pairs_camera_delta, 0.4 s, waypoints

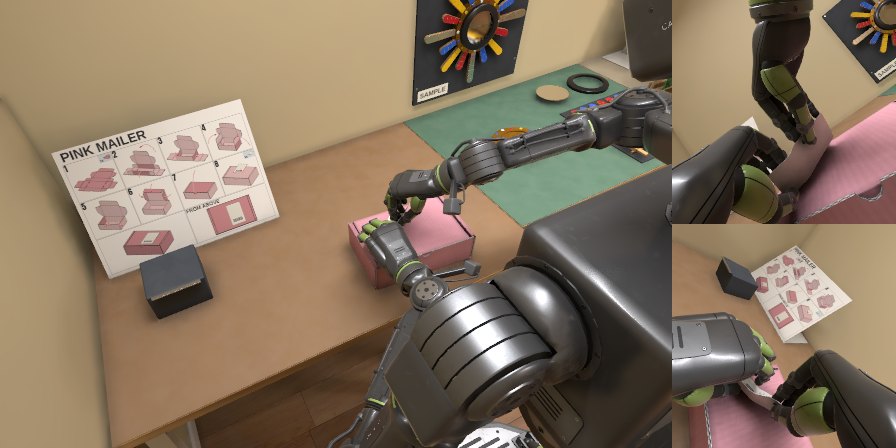R 132 -11 951, -10 63 77, -91 -37 19, 0, tips 16 39 125, 21 52 126, 4 51 126, -13 49 122, -28 52 110. L 96 39 948, -22 7 97, 35 94 1, 20, tips 16 -31 123, 21 -66 125, 4 -66 125, -13 -67 121, -27 -69 109. Base. Camera 786, -8 -71 -70

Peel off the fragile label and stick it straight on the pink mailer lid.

R: position x=+0 y=-1 z=+1 thumb thumb_x=+0 thumb_y=+11 thumb_z=-4 index index_x=-1 index_y=-7 index_z=-3 middle middle_x=+0 middle_y=-3 middle_z=-2 ring ring_x=+0 ring_y=-3 ring_z=+0 little little_x=+0 little_y=-2 little_z=+0 | L: position x=-2 y=+2 z=-1 rotation rx=-1.1 ry=+0.2 rz=-0.1 grip=+36 thumb thumb_x=+1 thumb_y=+35 thumb_z=+1 index index_x=+0 index_y=+0 index_z=+0 middle middle_x=+0 middle_y=+0 middle_z=+0 ring ring_x=+0 ring_y=+0 ring_z=+0 little little_x=-1 little_y=+1 little_z=+0 | base forward=+0 left=+0 turn_left=+0.0
